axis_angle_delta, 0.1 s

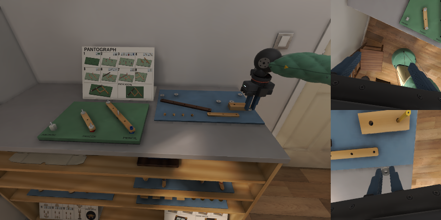R 681 -453 85, 0 0 -100, -2 -100 0, 18. L 548 541 486, 0 0 -100, 0 -100 0, 110. Base. Head -6 34. Camera 146 -10 466, 82 -9 -56, -11 -99 0

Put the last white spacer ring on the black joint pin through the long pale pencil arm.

right position: 0.6 4.5 1.1; rotation: -0.36 0.93 0.03 0.2; gripper: 0.0
left position: 0.1 0.0 0.0; rotation: -0.99 0.13 0.02 0.1
base: 0.0 0.0 0.0
